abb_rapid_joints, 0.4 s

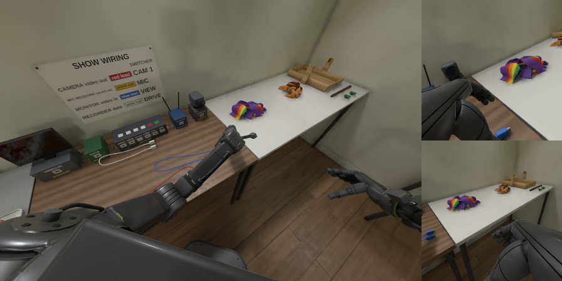R joints 101 104 -120 130 -106 26 -121, 409 -311 206, 14 64 -76, 97 -26 -4, 81, tips 13 -10 103, 18 89 104, 3 90 105, -11 90 102, -24 88 86. L joints 27 -1 -34 89 -20 -71 74, 613 9 122, 37 -30 -88, -84 -52 -17, 72, tips 13 4 104, 20 -78 106, 5 -82 105, -8 -33 56, -18 -32 51. Torso joints 771. Base. Camera 128 17 638, 63 16 -76, 25 -97 0
T_ROB_R: MoveAbsJ [101.1,104.1,-119.5,129.9,-106.1,26.3,-121.0], vmax, fine, tool0;
T_ROB_R: g_MoveTo 80.6;
T_ROB_R: Set_thumb [12.6,-10.4,103.3];
T_ROB_R: Set_index [17.7,89.0,104.3];
T_ROB_R: Set_middle [3.3,89.6,105.3];
T_ROB_R: Set_ring [-10.5,89.9,102.2];
T_ROB_R: Set_little [-23.6,87.9,85.7];
T_ROB_L: MoveAbsJ [27.3,-1.4,-33.8,89.5,-19.6,-71.2,74.5], vmax, fine, tool0;
T_ROB_L: g_MoveTo 72.0;
T_ROB_L: Set_thumb [12.9,4.1,104.5];
T_ROB_L: Set_index [19.6,-78.5,105.5];
T_ROB_L: Set_middle [5.2,-82.4,105.2];
T_ROB_L: Set_ring [-8.4,-33.2,55.5];
T_ROB_L: Set_little [-17.7,-32.4,50.5];
Set_torso [770.8];
Set_base [0.0,0.0,0.0];

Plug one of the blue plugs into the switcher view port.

T_ROB_R: Set_thumb [12.5,-10.3,103.3];
T_ROB_R: Set_index [17.8,89.0,104.3];
T_ROB_L: MoveAbsJ [23.0,-0.1,-35.2,85.5,-22.7,-64.1,79.0], vmax, fine, tool0;
T_ROB_L: g_MoveTo 37.8;
T_ROB_L: Set_thumb [12.9,-14.0,104.7];
T_ROB_L: Set_index [19.6,-60.7,105.5];
T_ROB_L: Set_middle [5.2,-63.2,105.3];
T_ROB_L: Set_ring [-8.5,-33.4,55.2];
T_ROB_L: Set_little [-17.5,-32.6,51.1];
Set_base [0.0,0.2,0.0];
